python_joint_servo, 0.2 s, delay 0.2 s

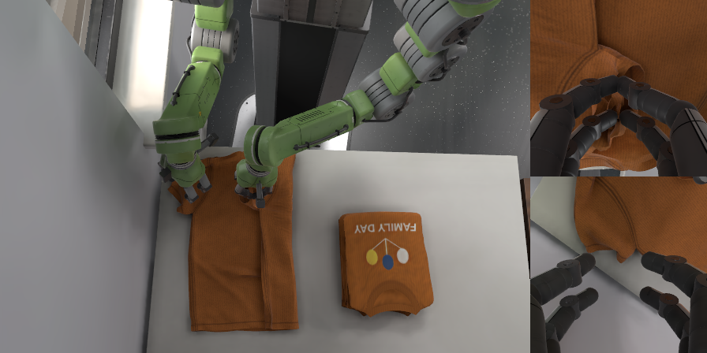R joints 0 -38 45 116 106 158 56, 338 -219 150, 11 -8 -99, 61 79 1, 40, tips 19 -28 147, 18 28 146, -18 28 147, -18 -28 147. L joints -52 -14 18 104 136 121 -67, 305 -76 43, 14 -11 -98, 20 -97 14, 0, tips 18 4 147, 18 -6 148, -18 -8 148, -18 9 148. Torso joints 751. Base. Camera 562 1 1203, -24 -4 -97, -17 99 0
right.servo_j([0.007, -0.662, 0.786, 2.025, 1.857, 2.758, 0.978])
right.gripper.move(0.040)
right.move_thumb(0.019, -0.028, 0.147)
right.move_index(0.018, 0.028, 0.146)
right.move_middle(-0.018, 0.028, 0.147)
right.move_ring(-0.018, -0.028, 0.147)
left.servo_j([-0.913, -0.247, 0.322, 1.813, 2.373, 2.113, -1.177])
left.gripper.move(0.000)
left.move_thumb(0.018, 0.004, 0.147)
left.move_index(0.018, -0.006, 0.148)
left.move_middle(-0.018, -0.008, 0.148)
left.move_ring(-0.018, 0.009, 0.148)
torso.move(0.751)
base.move(0.000, 0.000, 0.000)

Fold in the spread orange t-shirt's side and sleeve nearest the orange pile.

right.move_thumb(0.019, -0.027, 0.146)
right.move_middle(-0.018, 0.029, 0.146)
right.move_ring(-0.018, -0.028, 0.146)
left.gripper.move(0.024)
left.move_thumb(0.018, 0.020, 0.147)
left.move_index(0.018, -0.021, 0.146)
left.move_middle(-0.018, -0.022, 0.146)
left.move_ring(-0.018, 0.023, 0.146)
